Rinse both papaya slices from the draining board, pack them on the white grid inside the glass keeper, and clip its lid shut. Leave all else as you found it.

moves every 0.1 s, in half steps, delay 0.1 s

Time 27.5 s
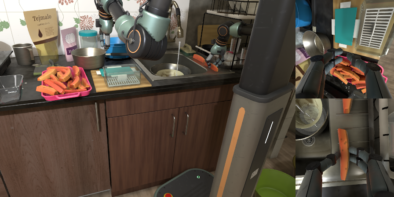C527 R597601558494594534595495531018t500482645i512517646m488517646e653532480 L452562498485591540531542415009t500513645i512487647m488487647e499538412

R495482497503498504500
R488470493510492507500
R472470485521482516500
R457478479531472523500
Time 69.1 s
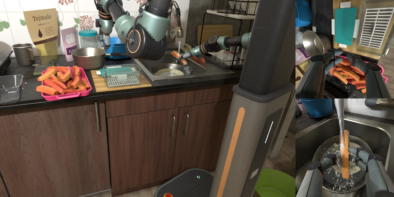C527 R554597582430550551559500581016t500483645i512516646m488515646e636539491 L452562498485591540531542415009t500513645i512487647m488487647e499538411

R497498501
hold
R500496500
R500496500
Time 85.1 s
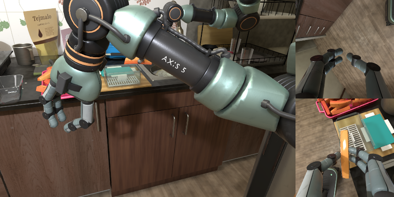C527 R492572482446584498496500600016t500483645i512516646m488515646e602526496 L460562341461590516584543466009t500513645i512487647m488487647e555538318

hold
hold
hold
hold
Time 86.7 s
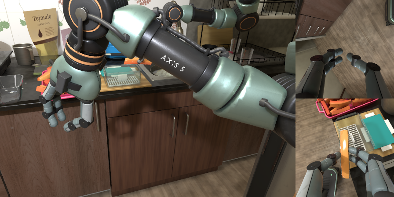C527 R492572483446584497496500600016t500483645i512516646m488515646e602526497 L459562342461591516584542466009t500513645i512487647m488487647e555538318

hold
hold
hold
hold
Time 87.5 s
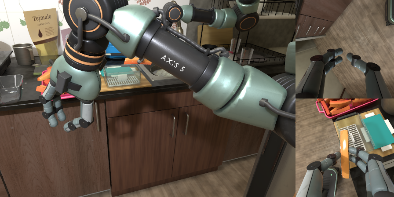C527 R492572483446584497496500600016t500483645i512516646m488515646e602526497 L459562342461591516584542466009t500513645i512487647m488487647e555538318

hold
hold
hold
hold
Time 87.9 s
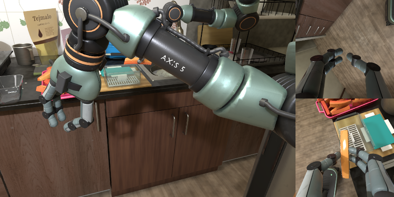C527 R492572483446584497496500600016t500483645i512516646m488515646e602526497 L459562342461591516584542466009t500513645i512487647m488487647e555538318

hold
hold
hold
hold
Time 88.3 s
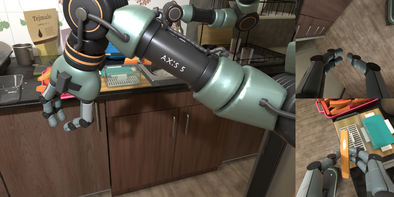C527 R492572483446584497496500600016t500483645i512516646m488515646e602526497 L459562342461591516584542466009t500513645i512487647m488487647e555538318

hold
hold
hold
hold
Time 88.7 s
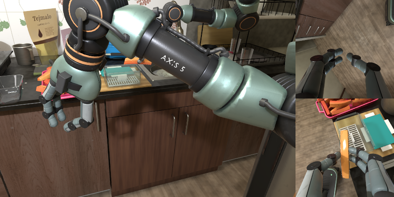C527 R492572483446584497496500600016t500483645i512516646m488515646e602526497 L459562342461591516584542466009t500513645i512487647m488487647e555538318

hold
hold
hold
hold
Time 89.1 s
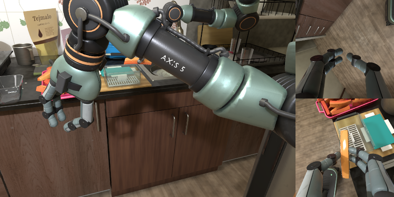C527 R492572483446584497496500600016t500483645i512516646m488515646e602526497 L459562342461591516584542466009t500513645i512487647m488487647e555538318

hold
R481496513504492493500
R454496528511482487500
R425496544515474480500
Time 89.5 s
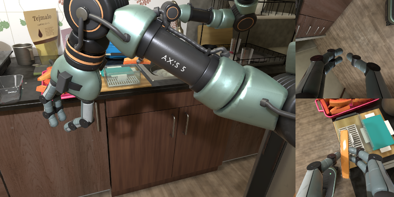C527 R489572485449586497492498600016t500483645i512516646m488515646e600526497 L460562342461591516584542466009t500513645i512487647m488487647e555538318

R414502551520468474500
R422518541528470472500
R443540521535476475500
R471552501536484479500
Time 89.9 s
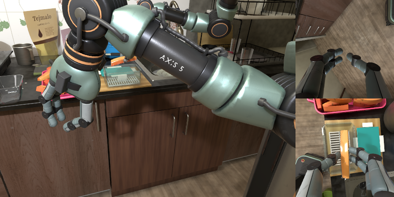C527 R473575494465594503470486594016t500483645i512516646m488515646e575533490 L459562342461591516584542466009t500513645i512487647m488487647e555538319

R490552492532490481500
R499546490527494483500
R502534493519498485500
R501520498512498491500
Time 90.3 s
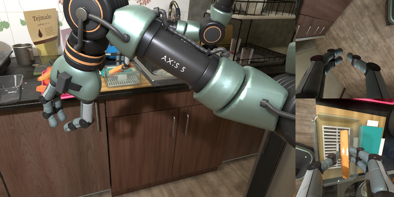C527 R470585493477595520460472587016t500483645i512516646m488515646e563537474 L459562342461591516584542466009t500513645i512487647m488487647e555538318

hold
hold
hold
hold
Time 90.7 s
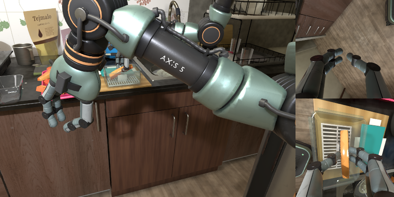C527 R470587493480595523459470586016t500483645i512516646m488515646e561537470 L459562342461591516584542466009t500513645i512487647m488487647e555538318

hold
hold
hold
hold
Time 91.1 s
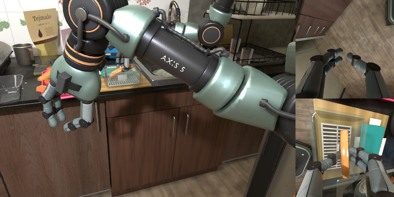C527 R470587493480595523459470586016t500483645i512516646m488515646e561537470 L459562342461591516584542466009t500513645i512487647m488487647e555538318

hold
hold
hold
hold
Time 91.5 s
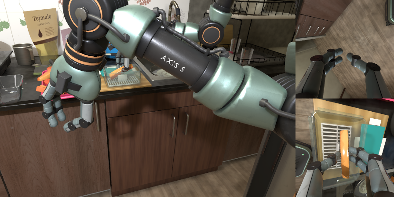C527 R470587493480595523459470586016t500483645i512516646m488515646e561537470 L459562342461591516584542466009t500513645i512487647m488487647e555538318

hold
hold
hold
hold
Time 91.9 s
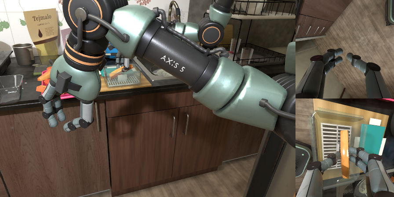C527 R470587493480595523459470586016t500483645i512516646m488515646e561537470 L459562342461591516584542466009t500513645i512487647m488487647e555538318

hold
hold
hold
hold
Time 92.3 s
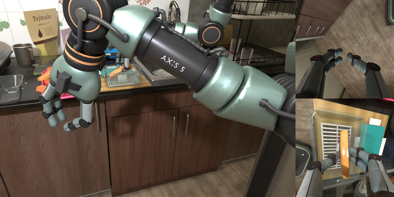C527 R470587493480595523459470586016t500483645i512516646m488515646e561537470 L459562342461591516584542466009t500513645i512487647m488487647e555538318

hold
hold
hold
hold
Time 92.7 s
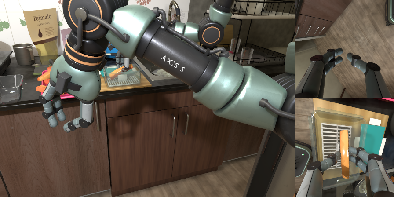C527 R470587493480595523459470586016t500483645i512516646m488515646e561537470 L459562342461591516584542466009t500513645i512487647m488487647e555538318

hold
hold
hold
hold
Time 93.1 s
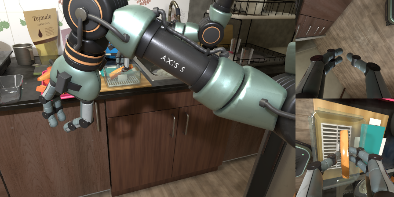C527 R470587493480595523459470586016t500483645i512516646m488515646e561537470 L459562342461591516584542466009t500513645i512487647m488487647e555538318

hold
Rt500504499i500497499m500496499
Rt500501500i500499500m500499500
Rt500499500i500501500m500501500
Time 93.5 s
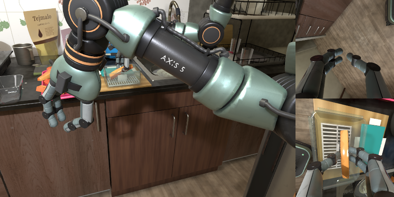C527 R470587493480595523459470586016t500483645i512516646m488515647e561537470 L459562342461591516584542466009t500513645i512487647m488487647e555538318

Rt500498500i500502500m500502500
hold
hold
Rm500502500
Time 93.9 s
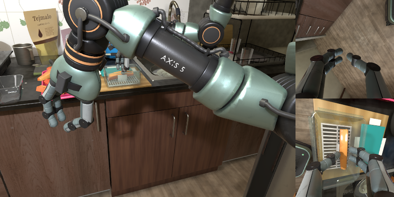C527 R470587493480595523459470586020t500481645i512518646m488517647e561537470 L459562342461591516584542466009t500513645i512487647m488487647e555538318

Rt500499500
R502490501497502503500i500501500
R503472503488504511500
R505454505478506520500
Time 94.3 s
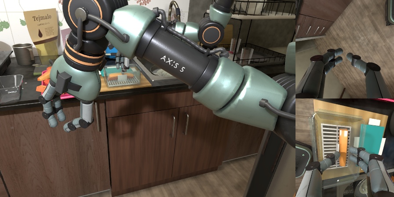C527 R470586493478595522460471587022t500480645i512519646m488519647e562537470 L459562342461591516584542466009t500513645i512487647m488487647e555538318

R512440499461512524500
R527440483453518526500
R551458456463522526500
R571478430475526525500
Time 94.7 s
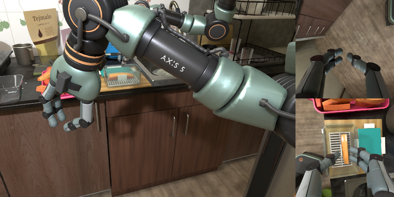C527 R473575491463593501473488596022t500480645i512519646m488519647e571535485 L459562342461591516584542466009t500513645i512487647m488487647e555538318

R579486420482528525500
R572488426485526522500
R556492443488520518500
R536494464492512510500
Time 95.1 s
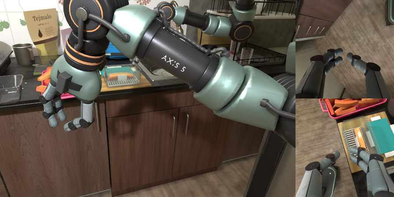C527 R488572476448586498492497600022t500480645i512519646m488519647e594534483 L460562342461591516584542466009t500513645i512487647m488487647e555538318

R516498483
hold
hold
hold
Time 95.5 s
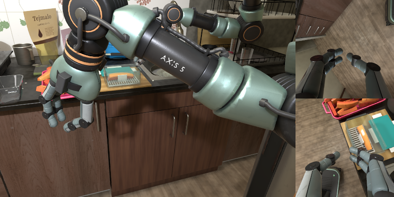C527 R491572473446584498496500600022t500480645i512519646m488519647e601535478 L459562342461591516584542466009t500513645i512487647m488487647e555538318

hold
hold
hold
hold
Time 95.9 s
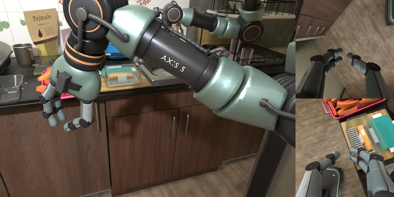C527 R491572473446584498496500600022t500480645i512519646m488519647e601535479 L459562342461591516584542466009t500513645i512487647m488487647e555538318

hold
hold
B502498494
B504495484
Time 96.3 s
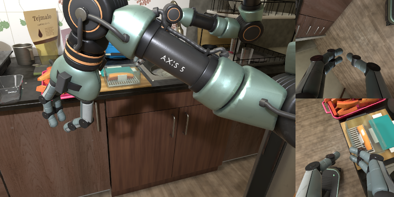C527 R491572473446584498496500600022t500480645i512519646m488519647e601535479 L459562342461591516584542466009t500513645i512487647m488487647e555538318

B507491472
B510487461
B512483451
B514480442
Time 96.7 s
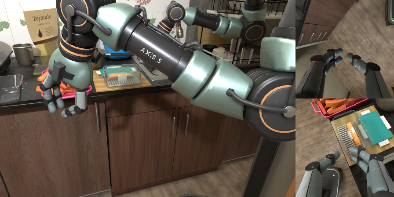C527 R496572486446584503505499600022t500480645i512519646m488519647e605535481 L452562358462590520580543458009t500513645i512487647m488487647e547538325

B516477434
B517476428
B518474423
B519473420
